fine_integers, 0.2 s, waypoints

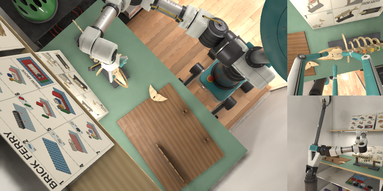R 540 -399 179, 0 1 -100, -70 -71 -1, 52, tips 0 -33 199, 27 16 199, -27 16 199. Base. Camera 624 -103 1468, -8 -9 -99, -73 68 0
53970,-39902,17914,-28967,11928,-3,5168,0,-3324,19872,2746,1600,19896,-2749,1577,19877,0,0,0

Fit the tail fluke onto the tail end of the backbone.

52664,-35455,18368,-27486,14691,-949,4530,0,-2924,19872,2247,1300,19796,-2249,1277,19777,2,-8,3
